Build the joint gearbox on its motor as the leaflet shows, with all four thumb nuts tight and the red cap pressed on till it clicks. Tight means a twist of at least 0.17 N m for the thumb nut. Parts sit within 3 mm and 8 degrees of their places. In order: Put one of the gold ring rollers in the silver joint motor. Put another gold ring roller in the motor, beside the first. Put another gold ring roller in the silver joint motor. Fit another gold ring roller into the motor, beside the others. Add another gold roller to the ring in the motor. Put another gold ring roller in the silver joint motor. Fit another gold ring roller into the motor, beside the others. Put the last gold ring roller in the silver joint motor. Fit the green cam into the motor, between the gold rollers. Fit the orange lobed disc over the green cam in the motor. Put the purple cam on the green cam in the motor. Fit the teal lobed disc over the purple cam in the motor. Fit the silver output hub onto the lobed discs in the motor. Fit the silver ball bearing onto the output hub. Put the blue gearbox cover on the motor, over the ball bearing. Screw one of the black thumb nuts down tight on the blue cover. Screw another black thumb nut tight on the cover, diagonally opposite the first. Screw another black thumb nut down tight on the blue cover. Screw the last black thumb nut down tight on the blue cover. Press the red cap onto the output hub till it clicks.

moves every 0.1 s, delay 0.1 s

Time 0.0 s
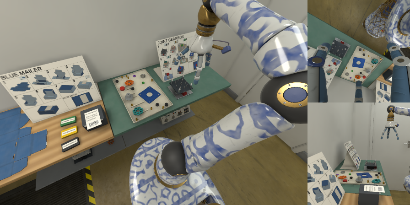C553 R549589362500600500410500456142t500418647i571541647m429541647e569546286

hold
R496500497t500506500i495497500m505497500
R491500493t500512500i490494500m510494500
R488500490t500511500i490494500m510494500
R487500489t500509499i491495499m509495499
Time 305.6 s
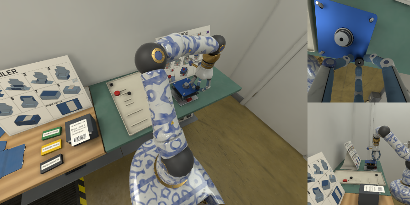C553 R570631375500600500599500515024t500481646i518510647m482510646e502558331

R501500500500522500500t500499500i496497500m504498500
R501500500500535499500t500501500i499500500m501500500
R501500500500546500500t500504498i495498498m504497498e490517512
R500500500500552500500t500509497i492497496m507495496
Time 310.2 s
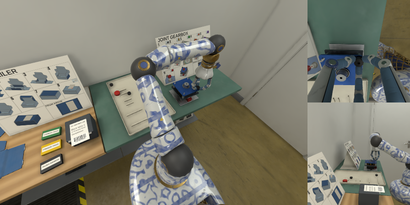C553 R570630375500600500496500400018t500483646i515509646m485509646e495576343

R500500499500506500500
R500499499500509500500
R500499500500512500500i482489489m519489489
R500500500500514500500
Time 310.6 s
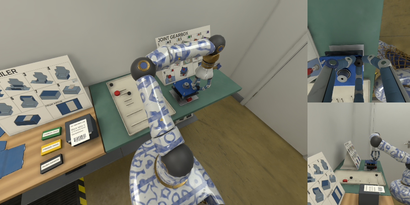C553 R570631375500600500485501401017t500483646i515508646m486509646e495577344

R500499499500514500500
R501499499500513500500i480492488m517487489
R501500499500513500500e500507504
R501499499500514500500i479494488m515485489
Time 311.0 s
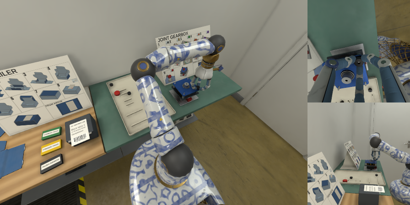C553 R570631375500600501468501405017t500483646i516506646m488511646e495579344

R501499499500515500500
R501499499500514500500i478495488m514483489
R501499499500512500500i478496489m513482489
R500499499500511500500
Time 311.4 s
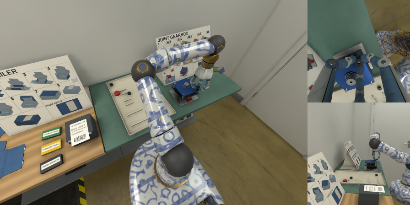C553 R570631375501600501447501415017t500483646i516504645m488512646e495581346

R500499500500511500500i479499490m513480488
R499499500500510500500
R499499500500509500500i479501490m513478488e501506503
R500499500500509500500
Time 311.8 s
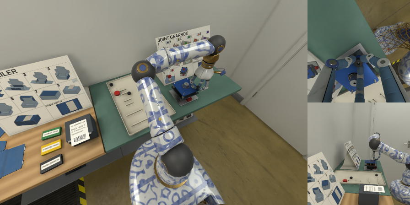C553 R570631375501600501436501423017t500484646i515504645m487513646e495582346

R500499500500508500500i478502490m512477488
R500499500500506500500
Ri478503490m511475487
hold
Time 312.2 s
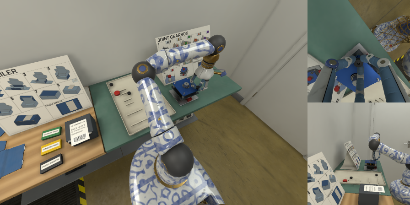C553 R570630375501600501428501431017t500484646i515504645m487513646e495584347

Rt501516492i478504491
hold
hold
Rt501516492i478505490
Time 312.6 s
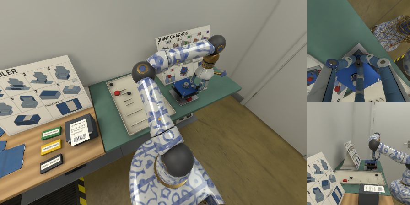C553 R570630375501600501428501431017t500484646i514505645m487512646e495584347

Rt500508497i489500496m508488495
Rt500499500i500499500m501500500
Ri501500500m499500500
Rt500499500i501502500m498500500
Rt500498500i501502500m497500500
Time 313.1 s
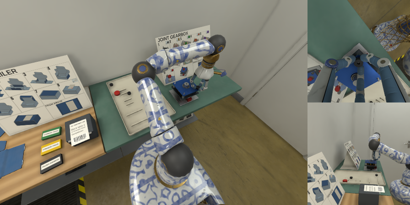C553 R570630375501600501428501431020t500482647i517504646m487514646e495584347

Rt500498500i501503500m497500500
Rt500493500i506507500m493501500
Rm494500500
R500500500t500495500i504505501m495500500
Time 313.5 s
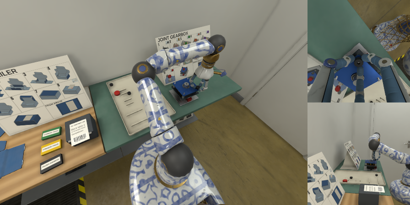C553 R570630375501600501428501431030t500477647i520509646m481514646e495584347

Rm497499500
R500497500
R500492500i500501500
R497484499500498500500
